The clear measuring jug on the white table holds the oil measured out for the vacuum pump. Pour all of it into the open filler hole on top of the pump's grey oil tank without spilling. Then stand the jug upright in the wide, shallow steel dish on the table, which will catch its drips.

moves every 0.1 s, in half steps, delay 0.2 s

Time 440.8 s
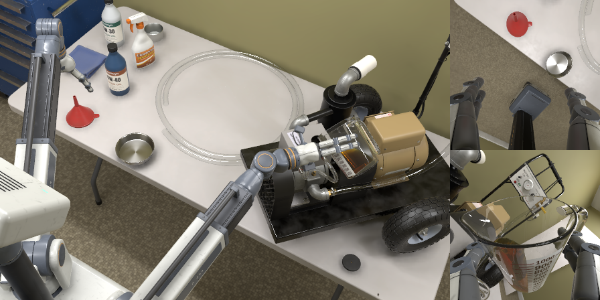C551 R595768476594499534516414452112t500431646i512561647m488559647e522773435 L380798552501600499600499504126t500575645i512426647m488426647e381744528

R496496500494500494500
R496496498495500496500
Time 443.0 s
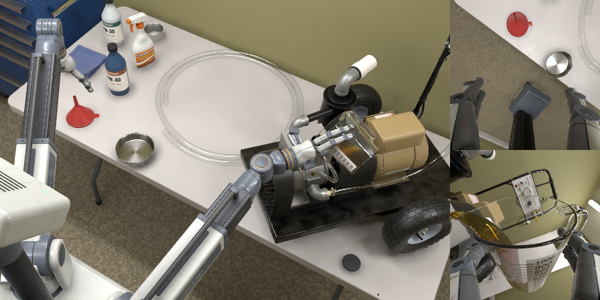C551 R593767478593489535500405469112t500431645i512561647m488559647e522776436 L380798552501600499600499504126t500575645i512426647m488426647e381744528

R497496499495500496500
R497494499495500496500
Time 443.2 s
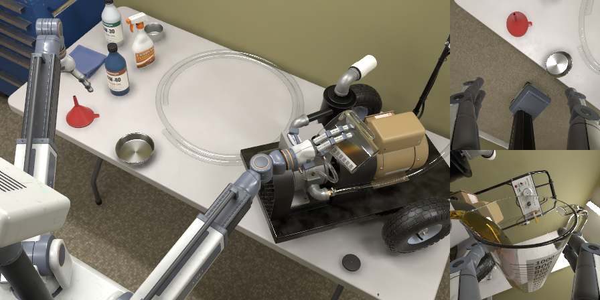C551 R593767478593488535499405470112t500431645i512561647m488559647e521777436 L380798552501600499600499504126t500575645i512426647m488426647e381744528

R497494499495500496500
R497494499497500495500
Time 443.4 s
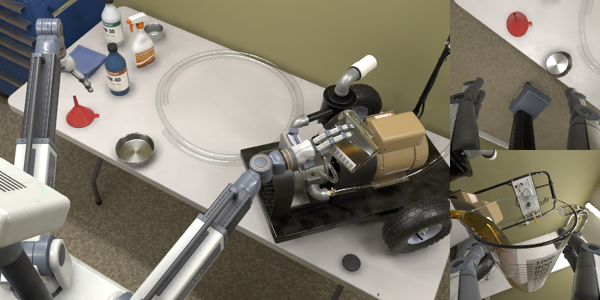C551 R593767478593488535498404472112t500431645i512561647m488559647e521777436 L380798552501600499600499504126t500575645i512426647m488426647e381744528

R497494499497500495500
R497494499495500496500
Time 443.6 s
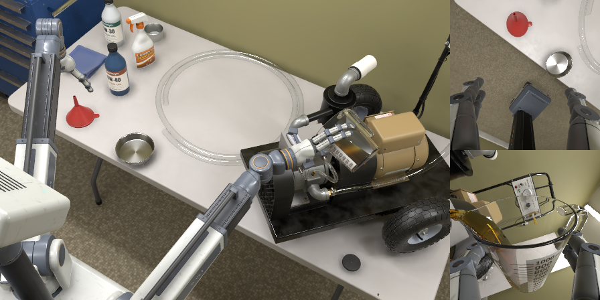C551 R593767479593487535496404473112t500431645i512561647m488559647e521777436 L380798552501600499600499504126t500575645i512426647m488426647e381744528

R497494499494500494500
R497494499
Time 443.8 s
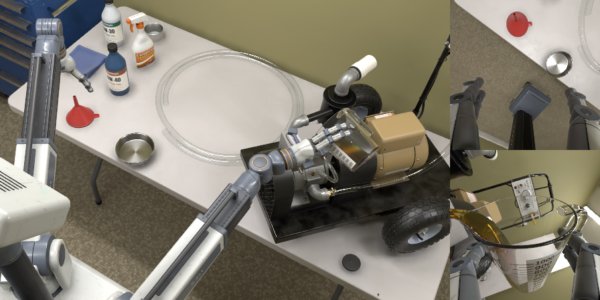C551 R592767479592486535495403475112t500431645i512561647m488559647e521777436 L380798552501600499600499504126t500575645i512426647m488426647e381744528

R497494499495500496500
R497492499494500494500
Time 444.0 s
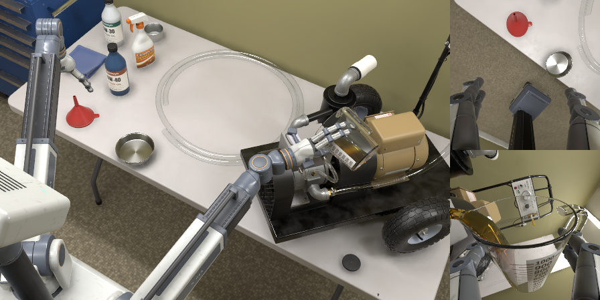C551 R592766479592485536493403476112t500431645i512561647m488559647e521778436 L380798552501600499600499504126t500575645i512426647m488426647e381744528

R496490500493500493500
R497492502493500493500
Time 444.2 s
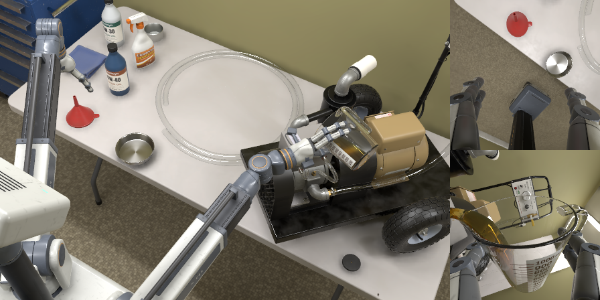C551 R592766479592484536492403479112t500431645i512561647m488559647e521778436 L380798552501600499600499504126t500575645i512426647m488426647e381744528

R495492503493500493500
R495492503493500493500
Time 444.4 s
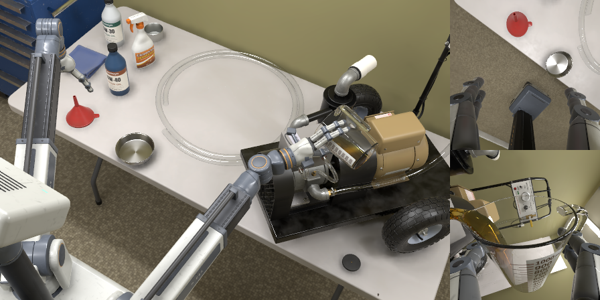C551 R592765480592483536489402481112t500431645i512561647m488559647e521778436 L380798552501600499600499504126t500575645i512426647m488426647e381744528

R494490501490500492500
R494490501490500492500
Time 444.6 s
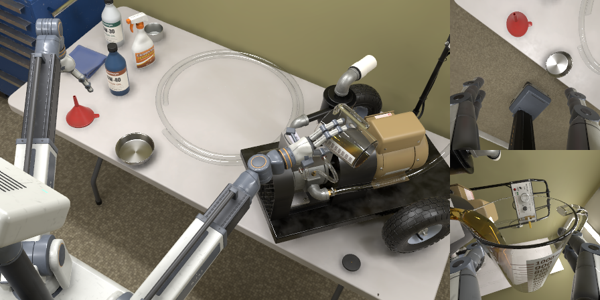C551 R591765480591481537487402483112t500431645i512561647m488559647e521778437 L380798552501600499600499504126t500575645i512426647m488426647e381744528

R493490504492500491500
R493492504492500491500
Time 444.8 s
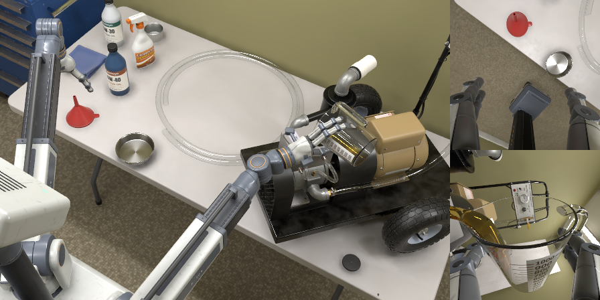C551 R590764481591480537484402487112t500431645i512561647m488559647e521778437 L380798552501600499600499504126t500575645i512426647m488426647e381744528

R493492504492500491500
R493492504490498492500
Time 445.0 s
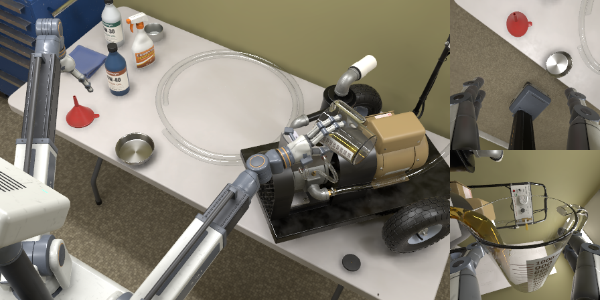C551 R590764482590478538481402490112t500431645i512561647m488559647e520779437 L380798552501600499600499504126t500575645i512426647m488426647e381744528

R493492504490498492500
R493492504492500491500
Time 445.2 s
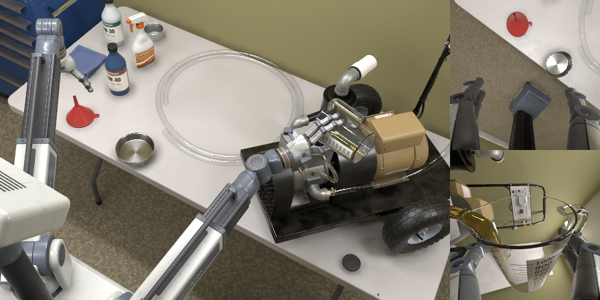C551 R589763482589477539478403493112t500431645i512561647m488559647e520779437 L380798552501600499600499504126t500575645i512426647m488426647e381744528

R491492505492500491500
R491492505489500490500
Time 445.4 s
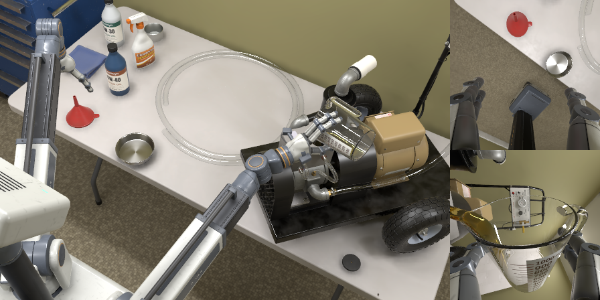C551 R588763483588476540475403496112t500431645i512561647m488559647e520779437 L380798552501600499600499504126t500575645i512426647m488426647e381744528

R490492506488500488500
R489492509487500487500
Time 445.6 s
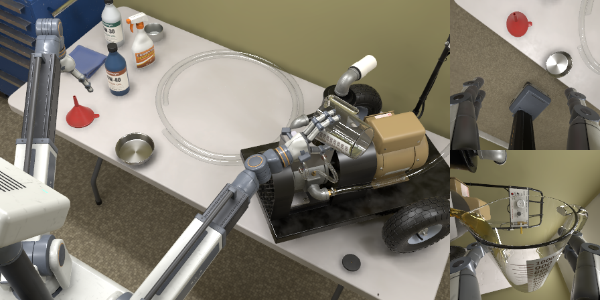C551 R588762484587474541472404500112t500431645i512561647m488559647e520780438 L380798552501600499600499504126t500575645i512426647m488426647e381744528

R489492509485500488500
R489492509485500488500
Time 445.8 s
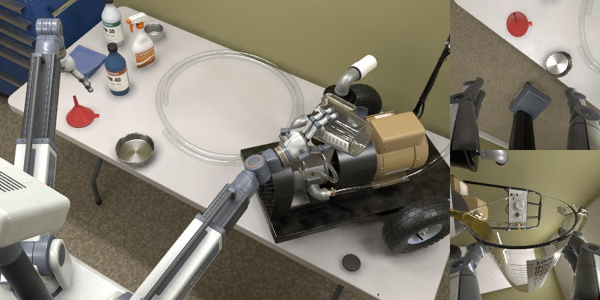C551 R587762485586472542467406504112t500431645i512561647m488559647e520780438 L380798552501600499600499504126t500575645i512426647m488426647e381744528

R489492509487500487500
R489494509487500487500
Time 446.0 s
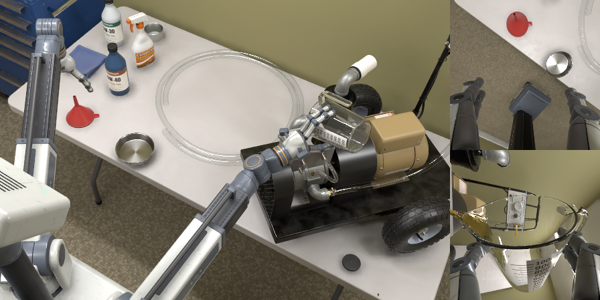C551 R586761486585471544463407509112t500431645i512561647m488559647e519780438 L380798552501600499600499504126t500575645i512426647m488426647e381744528

R488494507485500488500
R490494506485500488500
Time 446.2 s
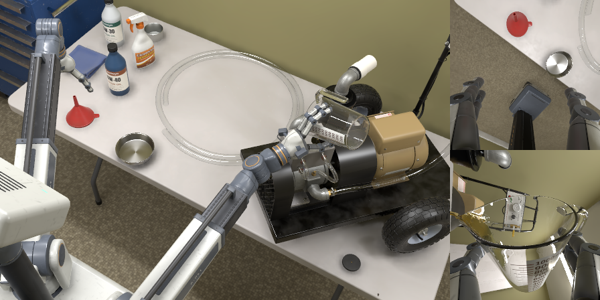C551 R584761487584469545459410513112t500431645i512561647m488559647e519781439 L380798552501600499600499504126t500575645i512426647m488426647e381744528

R491494505488500488500
R495496503492500491500
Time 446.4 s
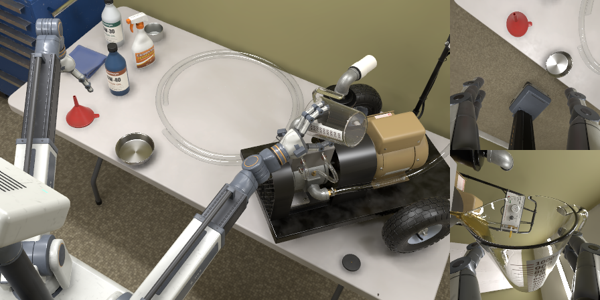C551 R583761489582468547455412518112t500431645i512561647m488559647e519781439 L380798552501600499600499504126t500575645i512426647m488426647e381744528

R497496502
R497494499498500497500
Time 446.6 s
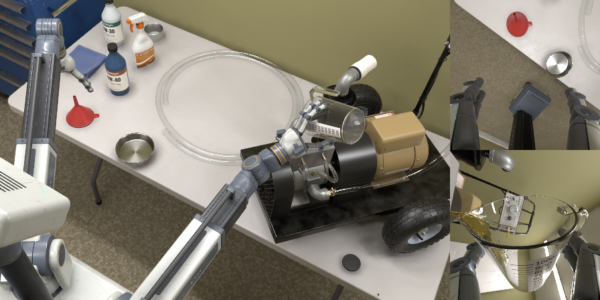C551 R583761489581467548452415521112t500431645i512561647m488559647e519782439 L380798552501600499600499504126t500575645i512426647m488426647e381744528

hold
hold
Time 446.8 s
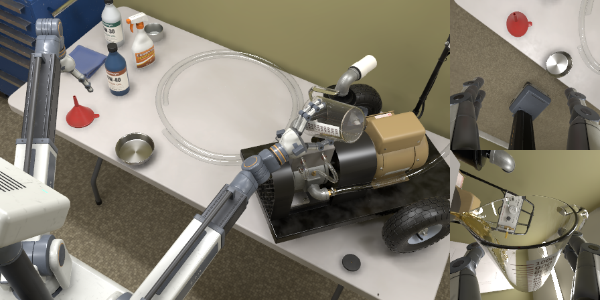C551 R582760490581466548452415522112t500431645i512561647m488559647e519782439 L380798552501600499600499504126t500575645i512426647m488426647e381744528

hold
hold
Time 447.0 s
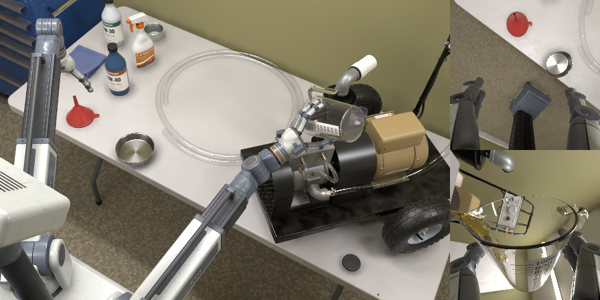C551 R582760490581466548451415522112t500431645i512561647m488559647e519782439 L380798552501600499600499504126t500575645i512426647m488426647e381744528

hold
hold
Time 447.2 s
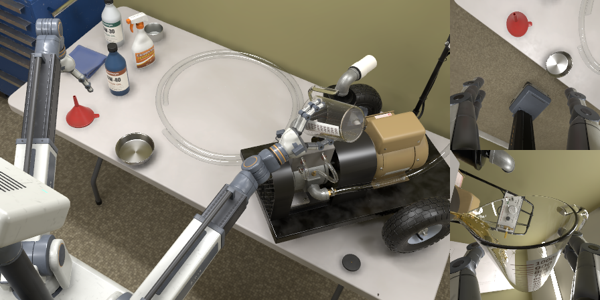C551 R582760490581466548451415522112t500431645i512561647m488559647e519782439 L380798552501600499600499504126t500575645i512426647m488426647e381744528

hold
hold
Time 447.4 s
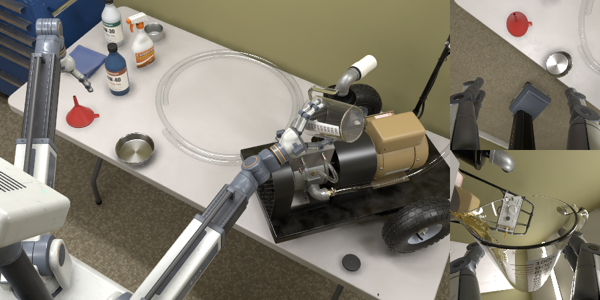C551 R582760490581466548451415522112t500431645i512561647m488559647e519782439 L380798552501600499600499504126t500575645i512426647m488426647e381744528

hold
hold
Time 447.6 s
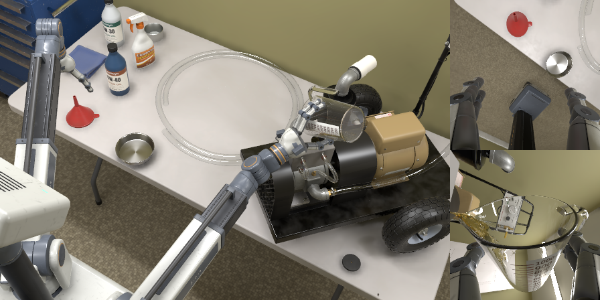C551 R582760490581466548451415522112t500431645i512561647m488559647e519782439 L380798552501600499600499504126t500575645i512426647m488426647e381744528

Rm500472501
hold
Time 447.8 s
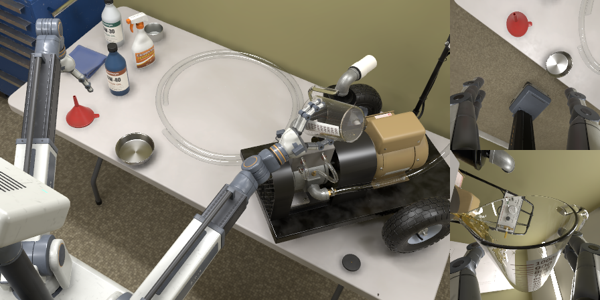C551 R582760490581466548451415522112t500431645i512561647m488559647e519782439 L380798552501600499600499504126t500575645i512426647m488426647e381744528

hold
hold
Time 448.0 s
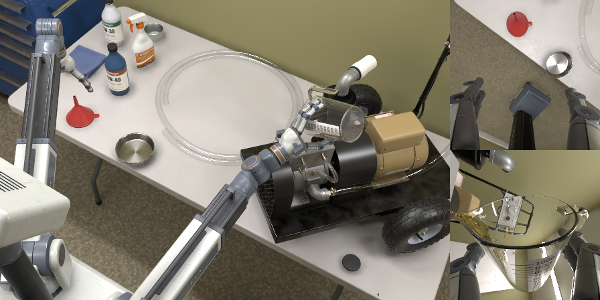C551 R582760490581466548451415522112t500431645i512561647m488559647e519782439 L380798552501600499600499504126t500575645i512426647m488426647e381744528

hold
hold
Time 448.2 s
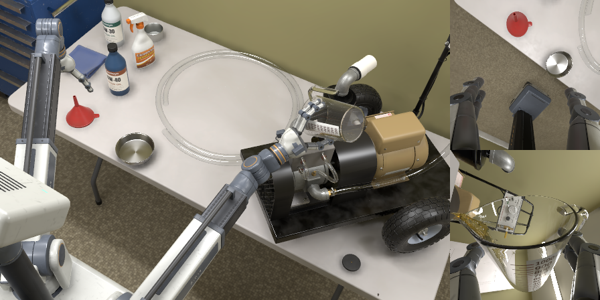C551 R582760490581466548451415522112t500431645i512561647m488559647e519782439 L380798552501600499600499504126t500575645i512426647m488426647e381744528

hold
hold
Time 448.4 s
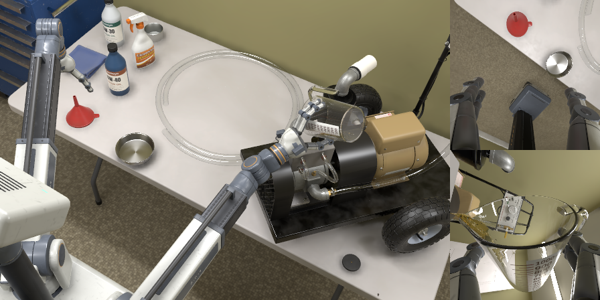C551 R582760490581466548451415522112t500431645i512561647m488559647e519782439 L380798552501600499600499504126t500575645i512426647m488426647e381744528

hold
hold
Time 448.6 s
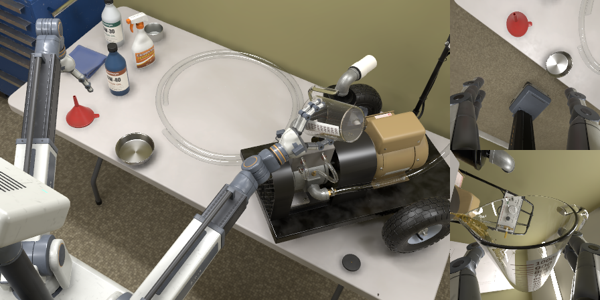C551 R582760490581466548451415522112t500431645i512561647m488559647e519782439 L380798552501600499600499504126t500575645i512426647m488426647e381744528

hold
hold
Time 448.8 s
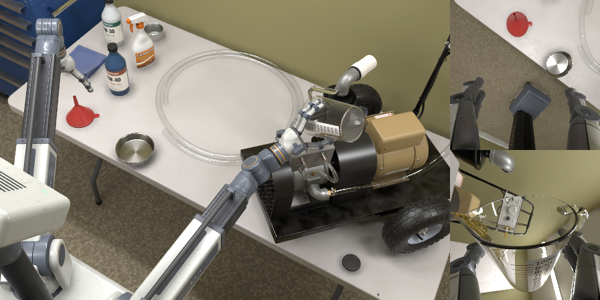C551 R582760490581466548451415522112t500431645i512561647m488559647e519782439 L380798552501600499600499504126t500575645i512426647m488426647e381744528

hold
hold
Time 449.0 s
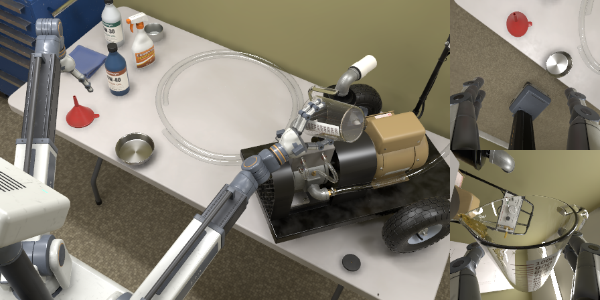C551 R582760490581466548451415522112t500431645i512561647m488559647e519782439 L380798552501600499600499504126t500575645i512426647m488426647e381744528

hold
hold
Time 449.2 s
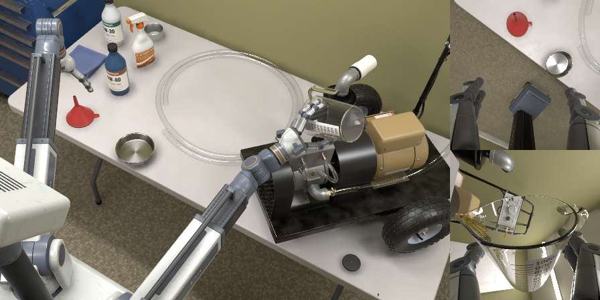C551 R582760490581466548451415522112t500431645i512561647m488559647e519782439 L380798552501600499600499504126t500575645i512426647m488426647e381744528

hold
hold
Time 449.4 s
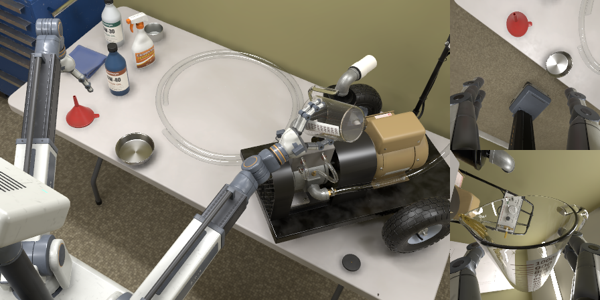C551 R582760490581466548451415522112t500431645i512561647m488559647e519782439 L380798552501600499600499504126t500575645i512426647m488426647e381744528

hold
hold
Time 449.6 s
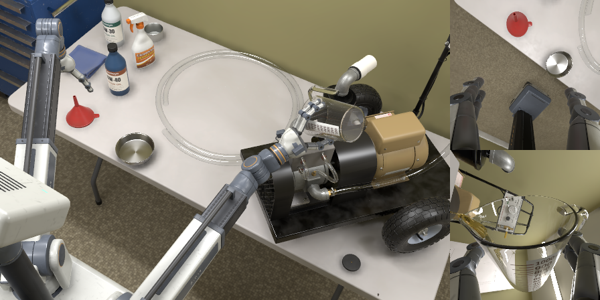C551 R582760490581466548451415522112t500431645i512561647m488559647e519782439 L380798552501600499600499504126t500575645i512426647m488426647e381744528

hold
hold
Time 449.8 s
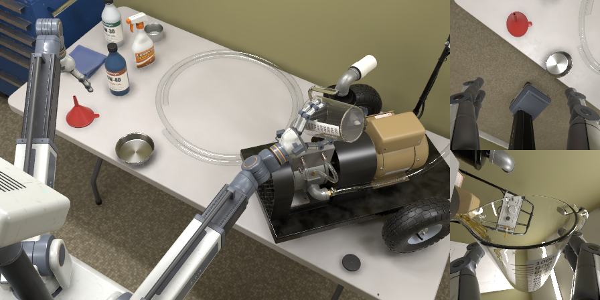C551 R582760490581466548451415522112t500431645i512561647m488559647e519782439 L380798552501600499600499504126t500575645i512426647m488426647e381744528

hold
hold
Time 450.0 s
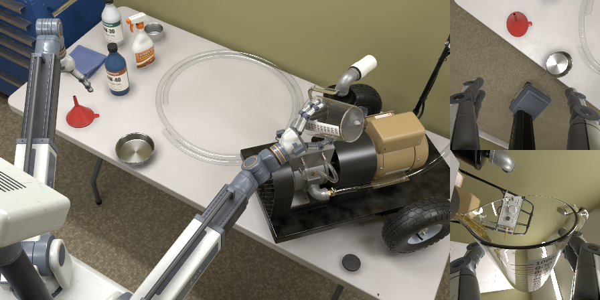C551 R582760490581466548451415522112t500431645i512561647m488559647e519782439 L380798552501600499600499504126t500575645i512426647m488426647e381744528

R505498492506500506500
R509498488512500512500
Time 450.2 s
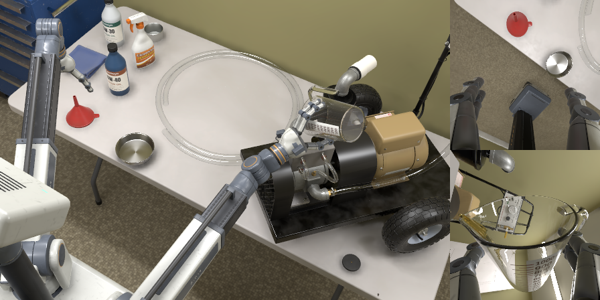C551 R582760490581466548451415522112t500431645i512561647m488559647e519782439 L380798552501600499600499504126t500575645i512426647m488426647e381744528

R513498483519500516500
R515500479524500520500
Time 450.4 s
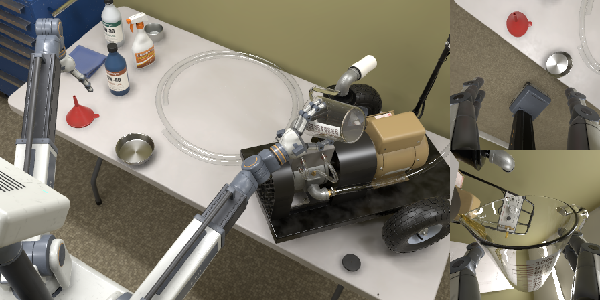C551 R583761489582467547455413519112t500431645i512561647m488559647e519782439 L380798552501600499600499504126t500575645i512426647m488426647e381744528

R519502477526500524500
R520502476528500527500
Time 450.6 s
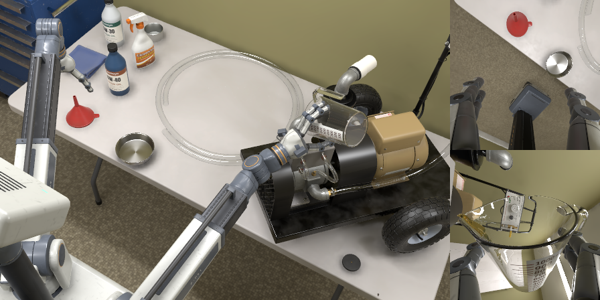C551 R585761487584469544461409511112t500431645i512561647m488559647e519781438 L380798552501600499600499504126t500575645i512426647m488426647e381744528

R520504476528500527500
R518506475528500527500
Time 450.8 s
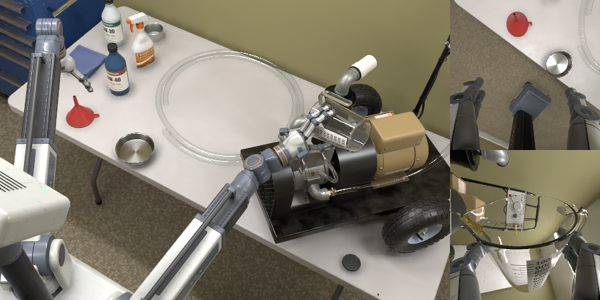C551 R587761484587473541470405502112t500431645i512561647m488559647e520779438 L380798552501600499600499504126t500575645i512426647m488426647e381744528

R518506475530500526500
R517504478530500526500
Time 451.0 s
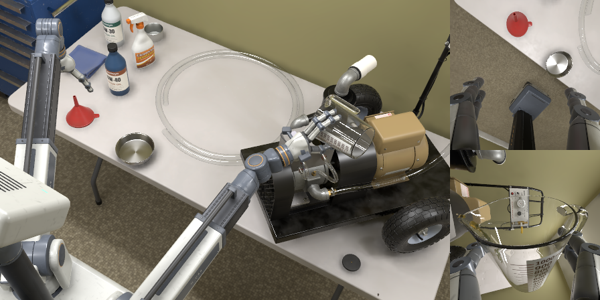C551 R589763482589478539479402492112t500431645i512561647m488559647e520778437 L380798552501600499600499504126t500575645i512426647m488426647e381744528

R516502481528500527500
R513498483528500527500
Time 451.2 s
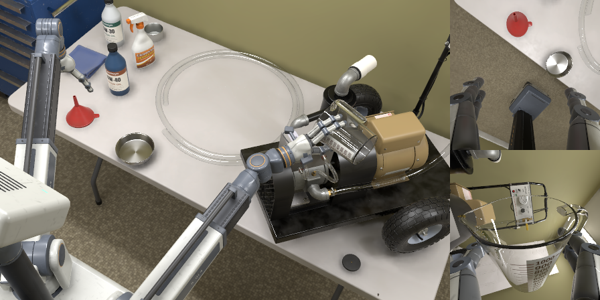C551 R591763480591482537489402481112t500431645i512561647m488559647e521777436 L380798552501600499600499504126t500575645i512426647m488426647e381744528

R511494484528500527500
R508492486528500527500
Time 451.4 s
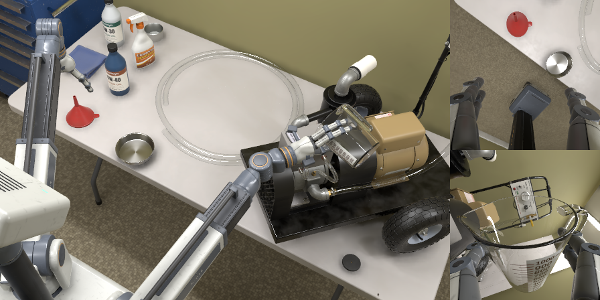C551 R593764478593488535498404471112t500431645i512561647m488559647e521774436 L380798552501600499600499504126t500575645i512426647m488426647e381744528

R504490488530500526500
R499486491530502526500
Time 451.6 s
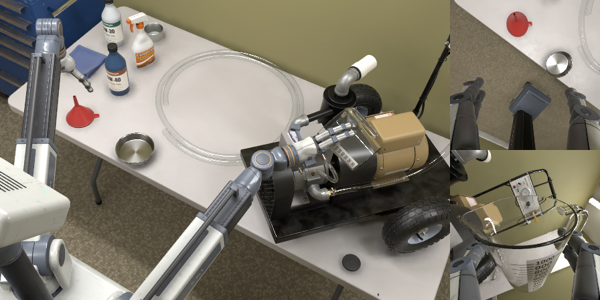C551 R594764477594493535508408462112t500431645i512561647m488559647e522771435 L380798552501600499600499504126t500575645i512426647m488426647e381744528

R490482495528500527500
R478476499528498527500
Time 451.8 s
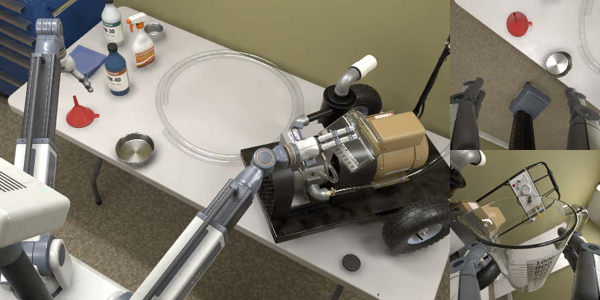C551 R594763476594498534516414452112t500431645i512561647m488559647e522768435 L380798552501600499600499504126t500575645i512426647m488426647e381744528

R463474504528498527500
R448474511527498525500
